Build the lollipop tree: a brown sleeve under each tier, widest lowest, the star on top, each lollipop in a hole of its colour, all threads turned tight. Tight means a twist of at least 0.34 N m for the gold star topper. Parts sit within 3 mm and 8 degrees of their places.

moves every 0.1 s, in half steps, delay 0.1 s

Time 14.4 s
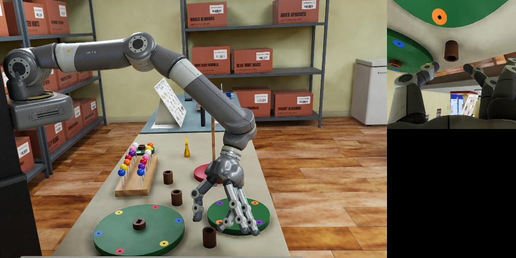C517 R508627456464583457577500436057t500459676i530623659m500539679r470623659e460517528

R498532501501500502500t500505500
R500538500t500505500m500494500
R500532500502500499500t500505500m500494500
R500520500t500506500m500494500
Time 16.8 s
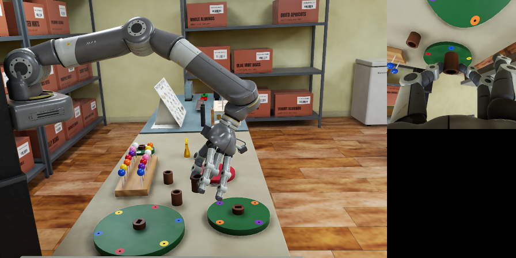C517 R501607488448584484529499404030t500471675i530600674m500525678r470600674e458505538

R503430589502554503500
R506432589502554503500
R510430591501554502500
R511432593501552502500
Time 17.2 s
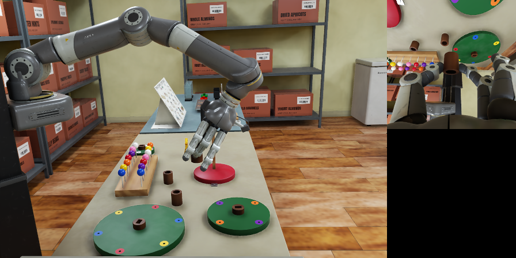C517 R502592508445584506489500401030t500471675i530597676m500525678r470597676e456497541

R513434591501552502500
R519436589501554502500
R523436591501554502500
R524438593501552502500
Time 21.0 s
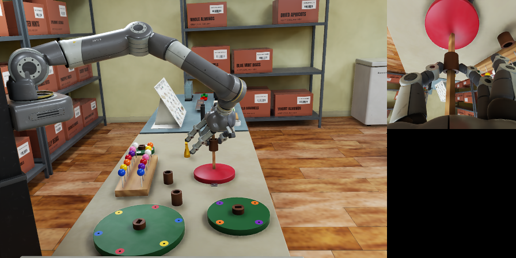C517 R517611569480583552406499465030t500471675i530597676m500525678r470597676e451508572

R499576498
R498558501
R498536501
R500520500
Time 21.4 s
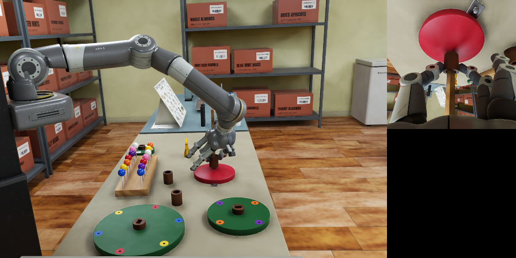C517 R517627569480583552406499465030t500471675i530597676m500525678r470597676e454520570

hold
R499502498
hold
hold
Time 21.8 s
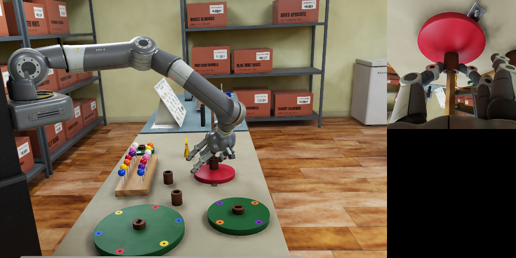C517 R517629569480583552406499465030t500471675i530597676m500525678r470597676e454521570

R500500500498500501500
hold
hold
Rt500510497i500499500m500482494r500499500
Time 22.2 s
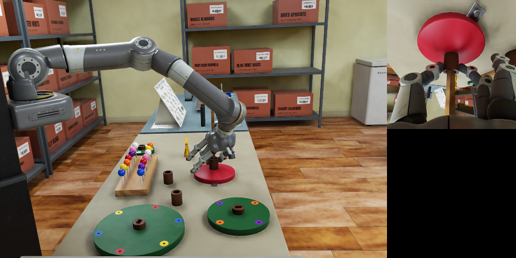C517 R517629569480583551406499465031t500471675i530596676m500525678r470596676e454521570

Rt500504499m500494498
Rt500499500i500501500m500501500r500501500
Rt500498500i500501500m500502500r500501500
Rt500496500m500503500
R500498497t500495500m500503500
R502496486t500488500i500513492m500512499r500513492
R501494472t500491500i500520487r500520487
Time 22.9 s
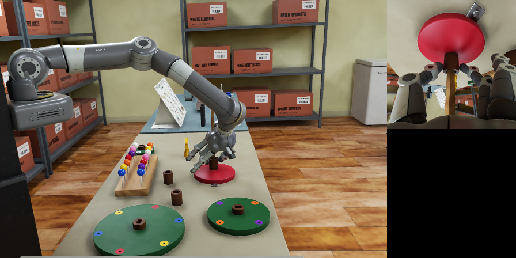C517 R517628569480583551406499465039t500467676i530598676m500529678r470598676e454521570

R491492446500492500500i500520487m500508500r500520487e507498477
R479488428500480500500i500515489r500515489e511498466
R470488415502460499500i500509493r500509493
R461490414503440500500i500506495r500506495
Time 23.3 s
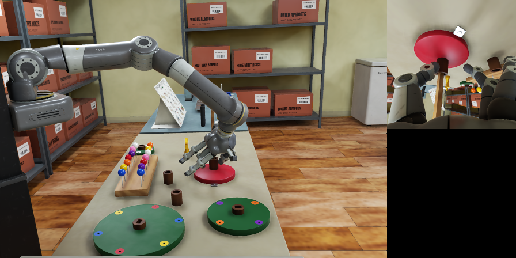C517 R514626555475584549411499455057t500459676i530619661m500539678r470619661e456521565

R457492415501434502500
R454492417498432501500i500502498r500502498
R450492420498432501500
R446494420500432500500
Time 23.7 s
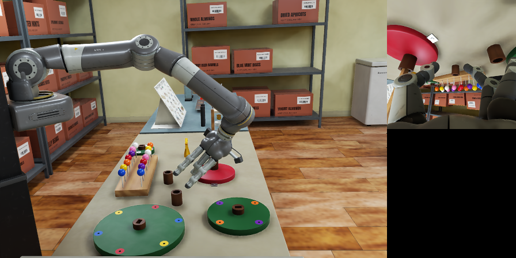C517 R504625536454584531444500417057t500459676i530624658m500539678r470624658e458520555

R443496420501432502500
R443496423500430503500
R441496424498430501500e487476543
R440496425498432501500
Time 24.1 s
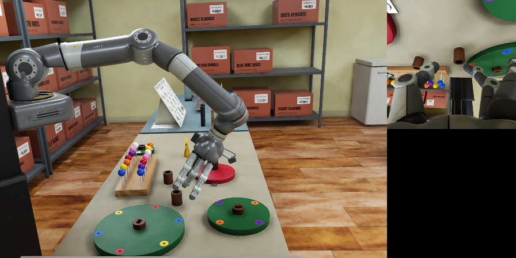C517 R491624517445583505493501400057t500459676i530624657m500539678r470624657e458514556

R438498424497432500500
R436500423497432500500
R436500423498432501500
R434502425498430501500
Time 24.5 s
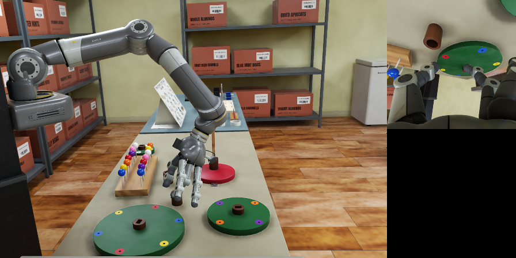C517 R477624499450583477543501410057t500459676i530624657m500539678r470624657e454507566

R432504426497430500500
R434506427497432500500e477472536
R437510432497438500500e485476514
R446514440497446500500e494470489
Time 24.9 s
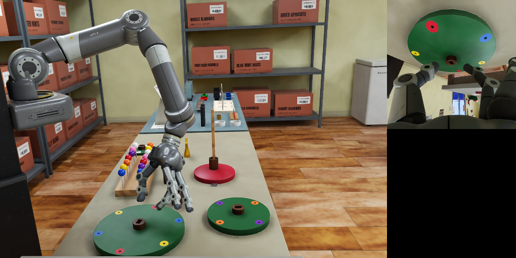C517 R463625482468583455582501443057t500459676i530624657m500539678r470624657e449498572

R464516460499462498500e501482484
R478516479500476500500
R492510493
hold
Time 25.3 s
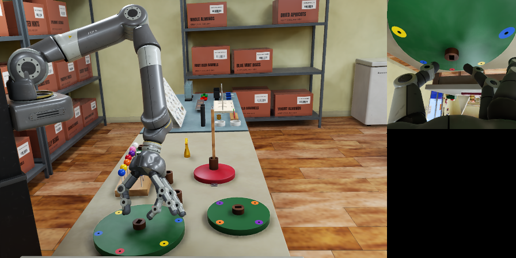C517 R456628474480583448594501466057t500459676i530624657m500539678r470624657e449494569

R500500500499500498500
hold
hold
hold
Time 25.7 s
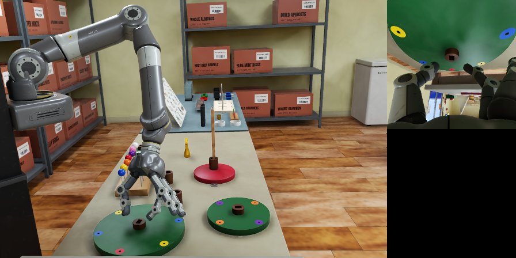C517 R456628474481583447594500466057t500459676i530624657m500539678r470624657e449494569

R500514500t500504500m500495500
R500528500
R500532500t500504500m500495500
R500530500502500499500t500504500m500495500
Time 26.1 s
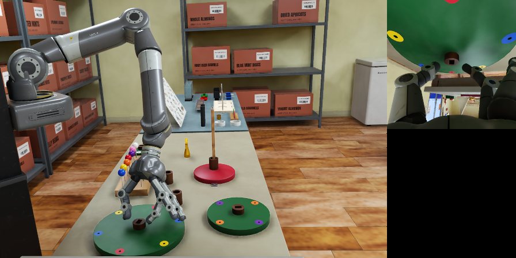C517 R456632474481583447594500466051t500461676i530624657m500535678r470624657e450497569

R498518501t500504500m500495500
Rt500504500m500495500
Rt500504500m500495500
R500500500t500504500m500495500
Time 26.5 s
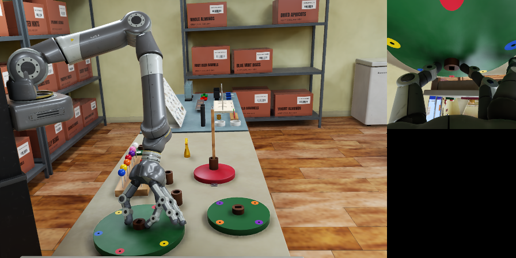C517 R456636474481583448594500466041t500465676i530624657m500530678r470624657e451500567

Rt500504500m500495500
Rt500504501m500500499
Rt500504500
Rt500504499i500499501m500490497
Rt500515495i500494505m500472490r500494505
Rt500524491i500493506m500459482r500493506
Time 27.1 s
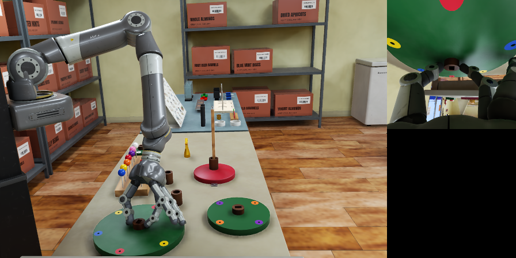C517 R456636474481583448594500466035t500470676i530624657m500528678r470624657e451499567

Rt500526489i500503497m500458480r500503498
hold
Rm500460481
hold
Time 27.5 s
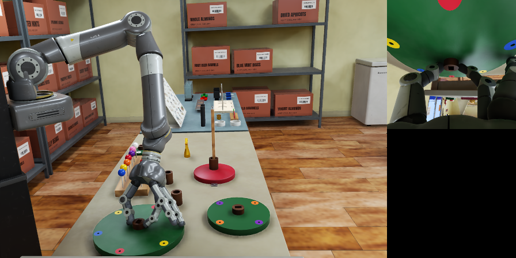C517 R456636474481583448594500466031t500471675i530623658m500525677r470625657e451500567

hold
Rr500502498
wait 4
R501484502
R504464505500504500500
